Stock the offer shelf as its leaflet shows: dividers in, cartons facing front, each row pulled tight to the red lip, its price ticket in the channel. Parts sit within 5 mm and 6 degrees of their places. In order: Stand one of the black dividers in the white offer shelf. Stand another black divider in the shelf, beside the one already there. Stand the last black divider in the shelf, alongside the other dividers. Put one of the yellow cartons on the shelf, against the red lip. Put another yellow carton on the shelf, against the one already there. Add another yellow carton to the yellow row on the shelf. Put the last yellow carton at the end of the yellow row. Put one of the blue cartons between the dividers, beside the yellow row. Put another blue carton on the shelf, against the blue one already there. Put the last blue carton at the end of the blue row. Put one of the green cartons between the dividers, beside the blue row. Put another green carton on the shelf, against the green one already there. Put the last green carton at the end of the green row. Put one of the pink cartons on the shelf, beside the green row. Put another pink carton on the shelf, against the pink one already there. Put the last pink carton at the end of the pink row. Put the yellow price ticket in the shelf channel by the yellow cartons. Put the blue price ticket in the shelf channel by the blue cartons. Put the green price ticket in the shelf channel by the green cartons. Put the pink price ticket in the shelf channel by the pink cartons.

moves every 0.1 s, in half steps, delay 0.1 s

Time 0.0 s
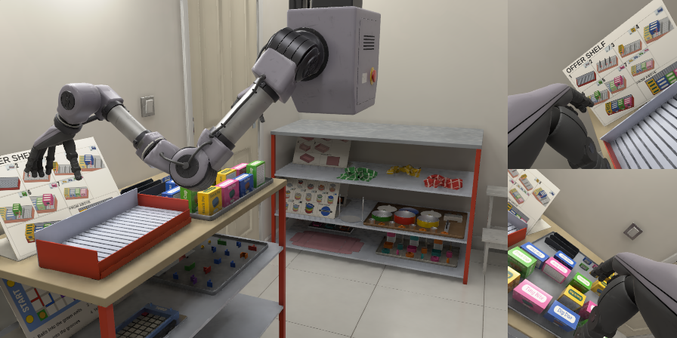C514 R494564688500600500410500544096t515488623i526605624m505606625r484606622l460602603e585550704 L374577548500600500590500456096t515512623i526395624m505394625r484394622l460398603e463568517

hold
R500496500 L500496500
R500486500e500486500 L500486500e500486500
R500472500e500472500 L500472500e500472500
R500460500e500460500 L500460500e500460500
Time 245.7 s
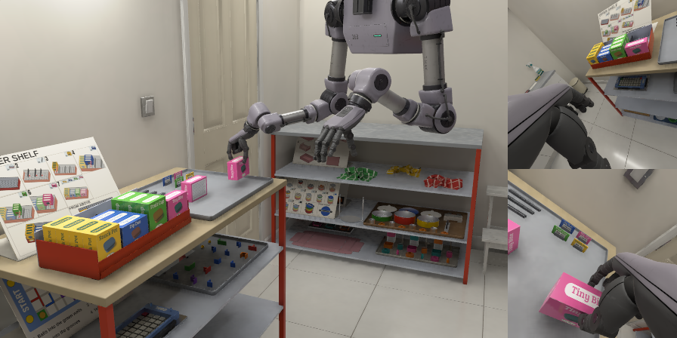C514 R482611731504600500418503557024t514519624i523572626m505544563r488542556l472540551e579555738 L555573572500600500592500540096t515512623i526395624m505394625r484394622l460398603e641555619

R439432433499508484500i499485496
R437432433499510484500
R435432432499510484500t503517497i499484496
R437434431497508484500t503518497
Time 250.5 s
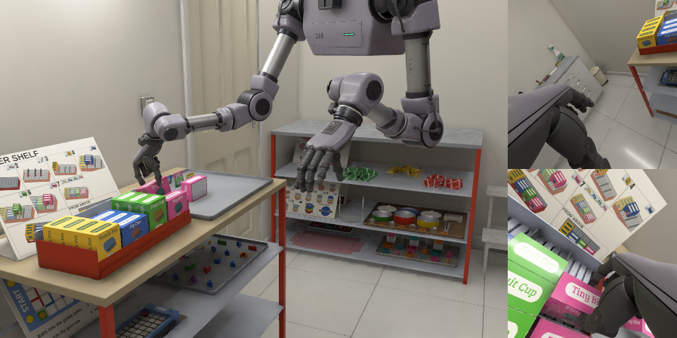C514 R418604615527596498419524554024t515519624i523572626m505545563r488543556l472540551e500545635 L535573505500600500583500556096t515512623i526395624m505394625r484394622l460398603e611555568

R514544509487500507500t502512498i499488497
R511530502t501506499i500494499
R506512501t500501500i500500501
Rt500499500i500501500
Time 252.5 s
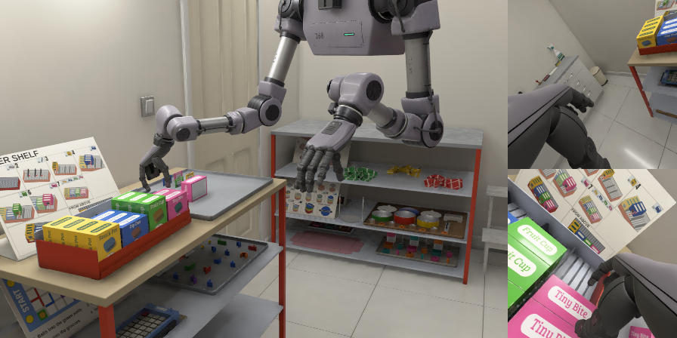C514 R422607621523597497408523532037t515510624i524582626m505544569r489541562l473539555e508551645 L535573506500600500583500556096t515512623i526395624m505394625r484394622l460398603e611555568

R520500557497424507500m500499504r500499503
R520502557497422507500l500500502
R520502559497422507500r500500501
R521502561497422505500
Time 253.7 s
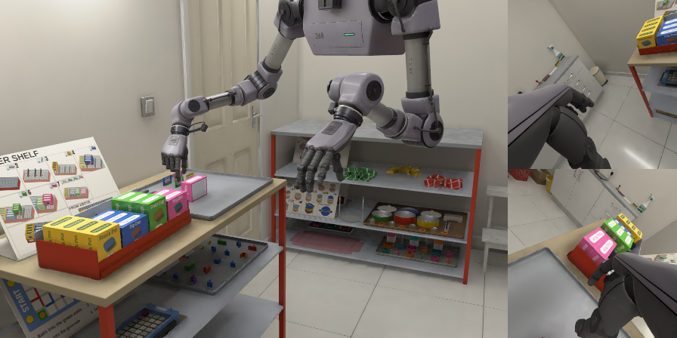C514 R434608661499600510489510401036t515511624i524582626m505543574r489540566l473538559e506532710 L535573506500600500583500556096t515512623i526395624m505394625r484394622l460398603e611555568

R517502562493420495500
R517502564493422495500
R519500561495424495500
R519500563496422493500
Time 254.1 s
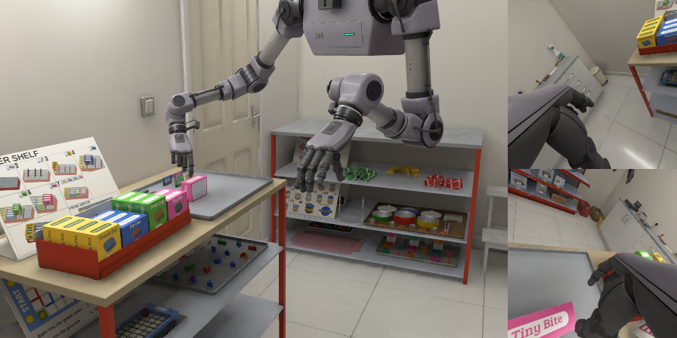C514 R438608673496600504539505408036t515511624i524582626m505543574r489540566l473538559e500528710 L535573506500600500583500556096t515512623i526395624m505394625r484394622l460398603e611555568

R517502562496422493500
R515508550496434493500
R512516536501454494500
R508516519501476496500
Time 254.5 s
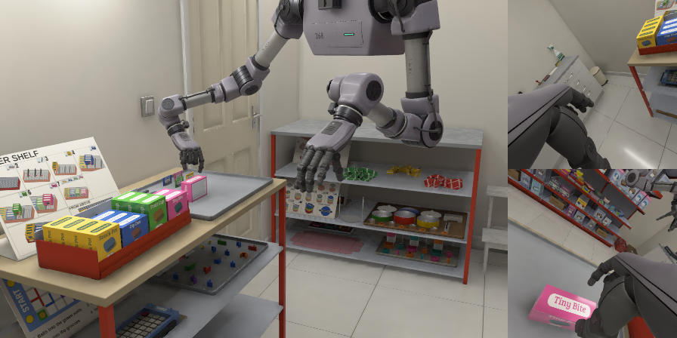C514 R441610685499600499581500441036t515511624i524582626m505543574r489540566l473538559e493531701 L535573506500600500583500556096t515512623i526395624m505394625r484394622l460398603e611555568

R504508507502490498500
hold
hold
R500504500
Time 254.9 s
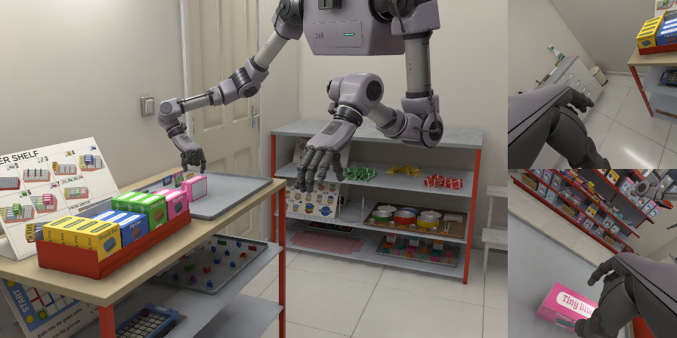C514 R442611686500600500583500445036t515511624i524582626m505543574r489540566l473538559e492532700 L535573506500600500583500556096t515512623i526395624m505394625r484394622l460398603e611555568

R498520502
R498536502
R500544500
R500540500502500500500t500501500i500498500
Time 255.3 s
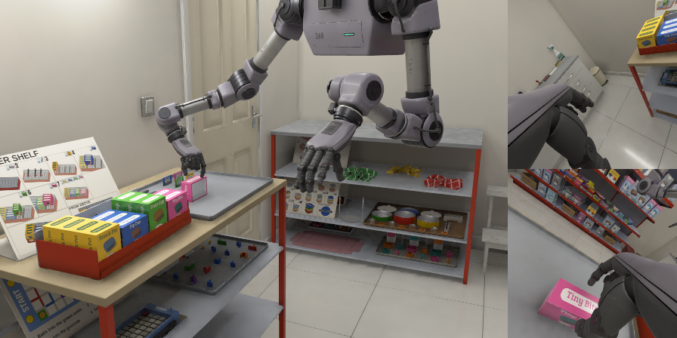C514 R441617686500600500583500445036t515511624i524582626m505543574r489540566l473538559e490534693 L535573506500600500583500556096t515512623i526395624m505394625r484394622l460398603e611555568

R500526500t500505500i500495500
Rt500508500i499492500
R500504502t500510500i500495500
R500504500t500503500i500495500
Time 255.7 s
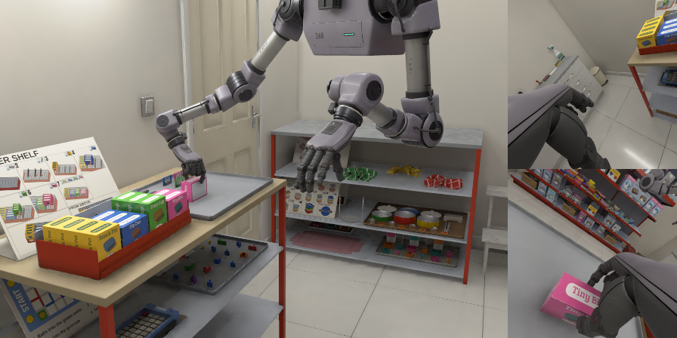C514 R442621686500600500583500445028t515516624i523576626m505543574r489540566l473538559e488535690 L535573506500600500583500556096t515512623i526395624m505394625r484394622l460398603e611555568

Rt500498500i500499500
Rt500503500i499493499r500500499
Rt501511498i499487497m500500497r500500497l500500498
Rt501517497i498483496
Rm500500497r500500497l500500497
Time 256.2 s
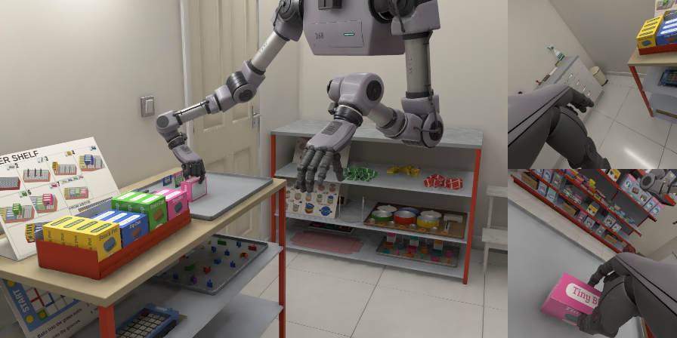C514 R442621686500600501583500445024t515518624i523572625m505543572r489540564l473538558e488535689 L535573506500600500583500556096t515512623i526395624m505394625r484394622l460398603e611555568

Rt502518497i499483496m500500497r500500497
Rm500500497l500500498
R500498502m500500497r500500497l500500498
Rt503517497m500500497r500501497l500500498
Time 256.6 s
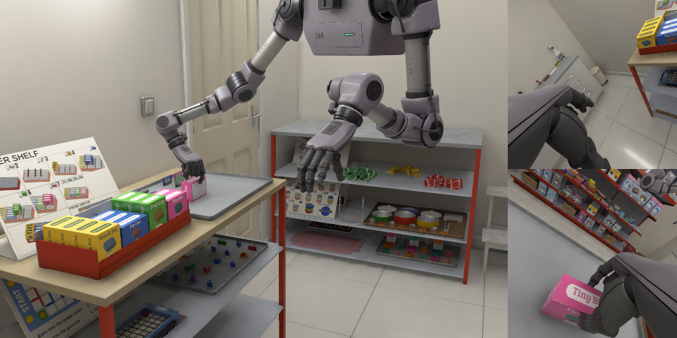C514 R442621686500600501583500445023t514519624i523572625m505543569r489540561l473538556e488535689 L535573506500600500583500556096t515512623i526395624m505394625r484394622l460398603e611555568

Rt504515497i499485496m500500497l500501498
Rt504513498i499486497m500500497r500501498l500501498
Rt503512498i499487497m500500497r500501498l500501498
R498486500i499488497m500501498l500501498
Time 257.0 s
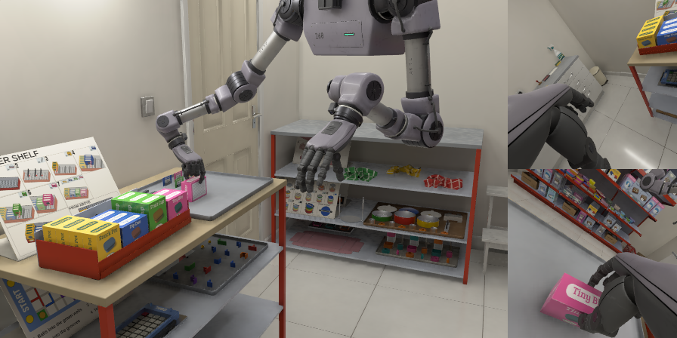C514 R442621686500600501583500445023t515519624i523572625m505543565r488541558l473539553e489535690 L535573506500600500583500556096t515512623i526395624m505394625r484394622l460398603e611555568

R498462500t501511498m500501498r500501499l500501498
R498434502m500501499r500501499
R500406502500502500500t502512498r500501499
R494396493500514500500t503514497i499487497
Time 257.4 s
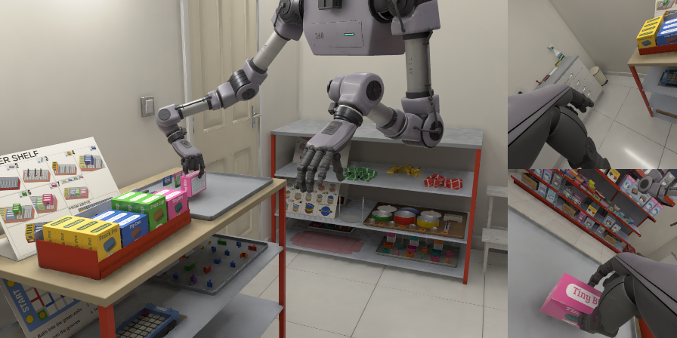C514 R441614686500600501583501445024t514519624i523572625m505545563r488542556l472540551e491533697 L535573506500600500583500556096t515512623i526395624m505394625r484394622l460398603e611555568

R487402478498532502500t503515497i499486497
R482424463499548504500
R478458453499560504500t502516497i499484496
R473486450499568504500
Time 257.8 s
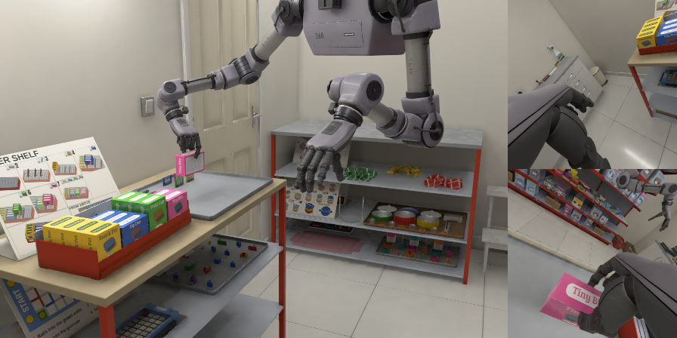C514 R439594682498600503570503429024t515519624i523572626m505545563r488543556l472540551e494519715 L535573506500600500583500556096t515512623i526395624m505394625r484394622l460398603e611555567

R471494449499570504500
R471494451501570506500t503515497i499485496
R469494449503572505500
R469494447503572505500
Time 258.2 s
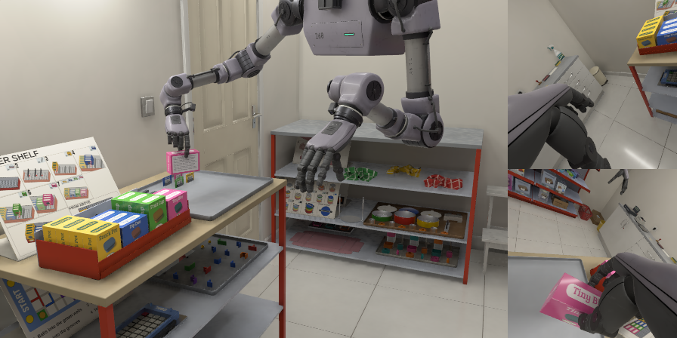C514 R433591671496600506522507403024t514519624i523572625m505545563r488543556l472540551e496514720 L535573506500600500583500556096t515512623i526395624m505394625r484394622l460398603e611555568

R471496449503570505500
R471496449503570505500
R469496447505570505500
R467494448505570503500
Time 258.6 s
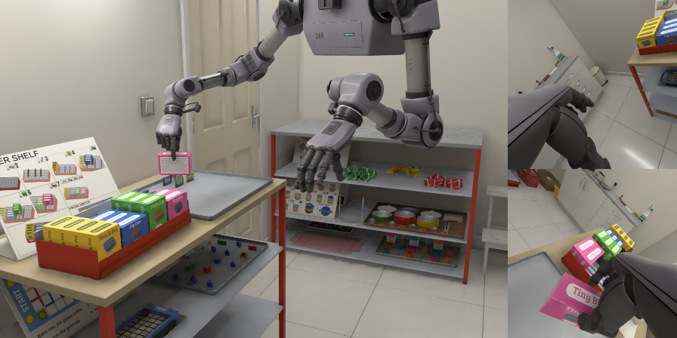C514 R428591661498599511477510403024t515519624i523572625m505545563r488543556l472540551e500520718 L535573506500600500583500556096t515512623i526395624m505394625r484394622l460398603e611555568

R467494448507570503500
R469496449507570503500
R469496449506570501500
R467496450506570499500
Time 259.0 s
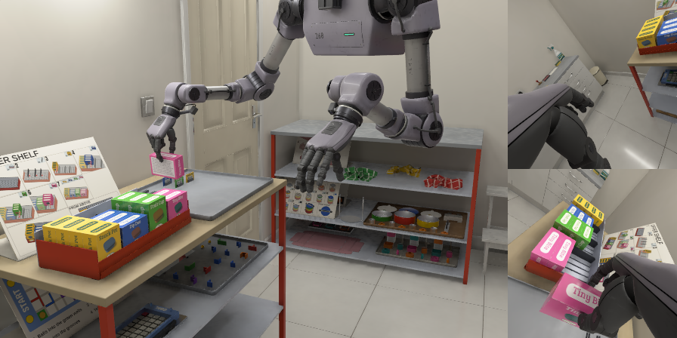C514 R421590650505599514429513431024t515519624i523572625m505545563r488543556l472540551e506541697 L535573506500600500583500556096t515512623i526395624m505394625r484394622l460398603e611555568

R467494448508572498500
R469494447508572498500
R469494447507570496500
R467496450505570497500
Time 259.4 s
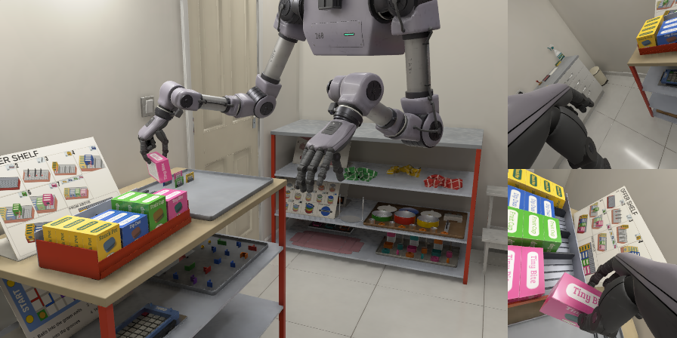C514 R416589640513598514406517470024t515519624i523572625m505545563r488543556l472540551e505549676 L535573506500600500583500556096t515512623i526395624m505394625r484394622l460398603e611555568

R467494450505572497500
R469494451505570495500
R469494449505568495500
R472494455503562495500
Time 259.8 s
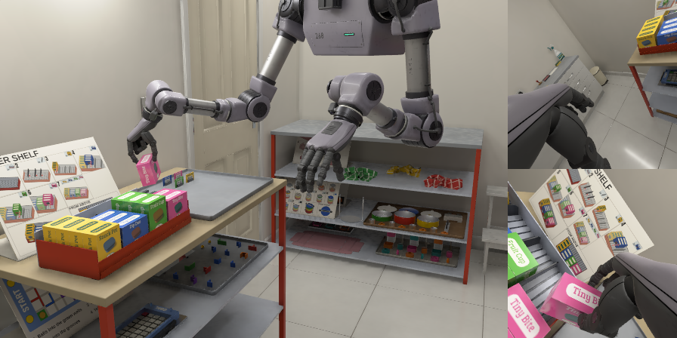C514 R409588629523597506406521526024t515519624i523572625m505545563r488543556l472540551e495546647 L535573506500600500583500556096t515512623i526395624m505394625r484394622l460398603e611555568

R481496465503548495500
R488498480502528498500
R494498491502512500500
hold
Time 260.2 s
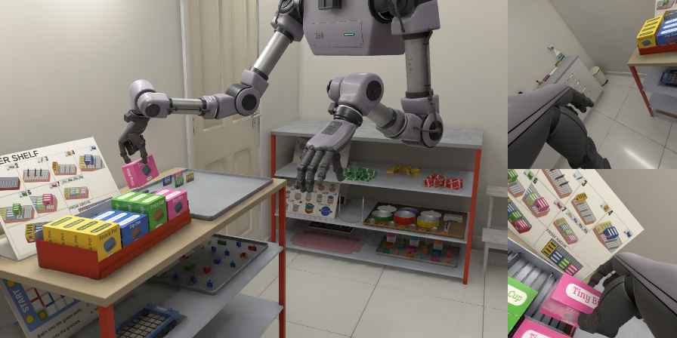C514 R405587622527596500418523552024t515519624i523572625m505545563r488543556l472540551e489541639 L535573506500600500583500556096t515512623i526395624m505394625r484394622l460398603e611555568

hold
hold
R503524495502500500500
R508550490504502499500
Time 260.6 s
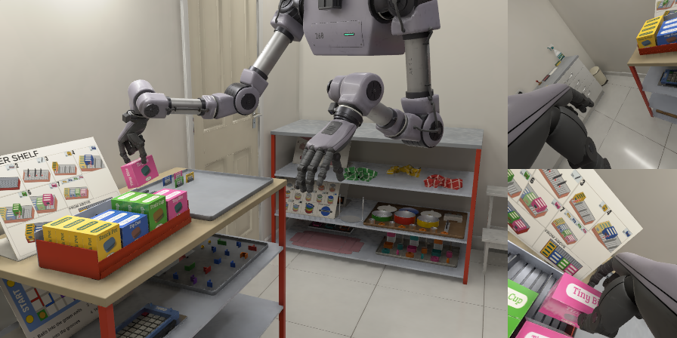C514 R405587622527596500418523553024t515519624i523572625m505545563r488543556l472540551e489540638 L535573506500600500583500556096t515512623i526395624m505394625r484394622l460398603e611555568

R512564487504502499500
R510560488
R504544489502500502500
R502528489500500502500
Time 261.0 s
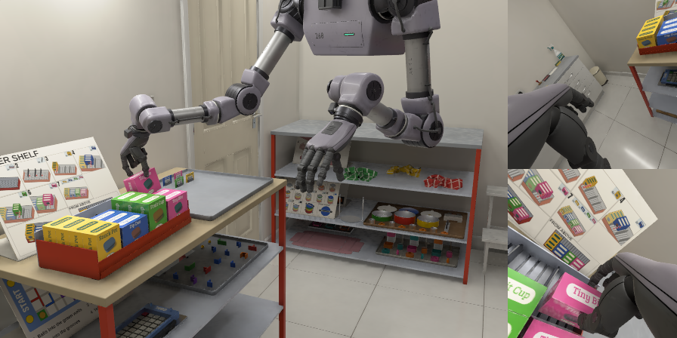C514 R407600620527596502419522555024t515519624i523572625m505545563r488543556l472540551e490540635 L535573506500600500583500556096t515512623i526395624m505394625r484394622l460398603e611555568

R502530500493500504500
R508542511487500505500
R513546514487500507500
R512538508489500506500t501512498i499488497
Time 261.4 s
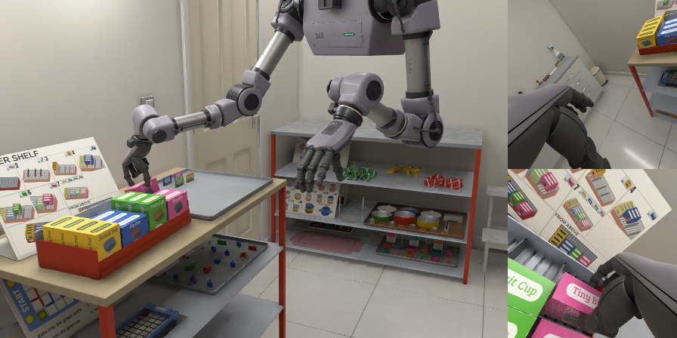C514 R408606620525597498419523554024t515519624i523572625m505545563r488543556l472540551e492542637 L535573506500600500583500556096t515512623i526395624m505394625r484394622l460398603e611555568

R508522500t501504499i500496499
Rt500499500i500501500
hold
Ri500501500
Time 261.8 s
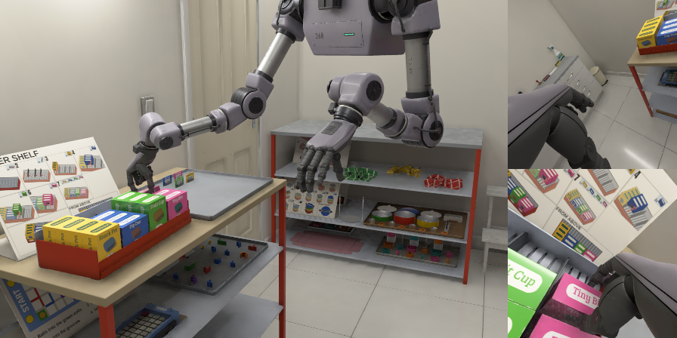C514 R410612620523597493418523553027t514517624i523573625m505545563r488543556l472540551e495544639 L535573506500600500583500556096t515512623i526395624m505394625r484394622l460398603e611555568

Rt501500500i500501500
Rt500497500i500503500
Rt500496500i500504500
Rt500497500i500503500
Rm500500501 Lm500507500r500502500
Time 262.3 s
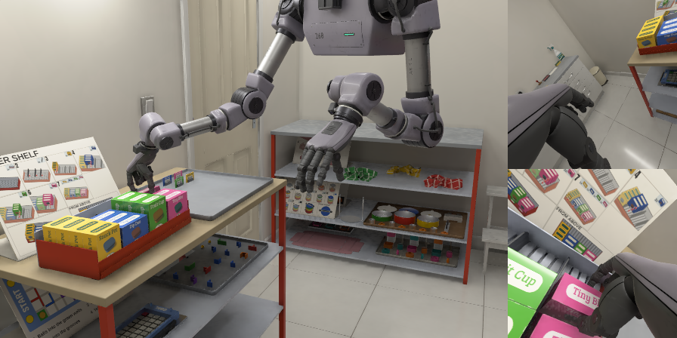C514 R410612620523597493418523553030t515515624i523577625m505545563r488543556l472540551e495544639 L535573506500600500583500556096t515512623i526395624m505394625r484394622l460398603e611555568

R502500500t501498500 Lm500533494r502520501l502508504
Lm500556473r504552487l508536505
Rt501497500 Li500501500m500551457r505562457l512560485
Rt500497500 Lm500528460r503542447l510554458
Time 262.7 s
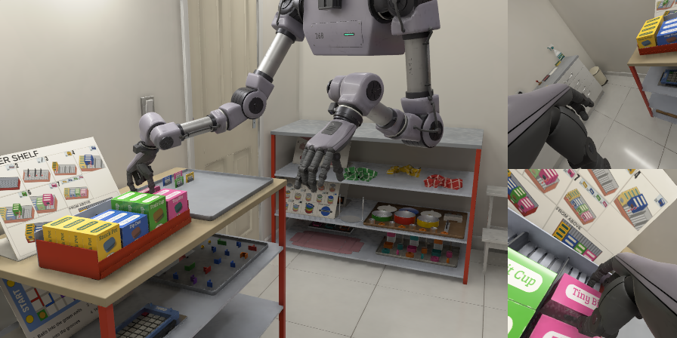C514 R410612620523597493418523553031t515515624i523577625m505545564r488543556l472540551e495544639 L535573506500600500583500556080t515512623i526395624m505440610r487432617l465422610e611555568

Lm500509477r500515460l505528455
hold
Rt500497500 Lm500501495r500500494l500499490
L502502498500498500500t500499500i499506501l500499495
